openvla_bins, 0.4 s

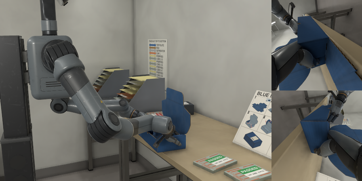R 208 259 1410, 71 61 36, -31 -18 93, 6, tips 16 45 122, 25 67 123, 6 69 124, -14 68 120. L 124 219 1618, 83 40 39, -36 -15 92, 0, tips 15 -40 123, 24 -55 125, 6 -45 63, -14 -43 56. Base. Camera 1344, -2 -98 -18

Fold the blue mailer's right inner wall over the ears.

128 140 131 131 130 122 0 128 129 127 128 128 128 128 128 128 128 128 128 128 128 128 128 128 128 0 127 129 129 128 128 128 128 128 128 128 128 128 128 128 128
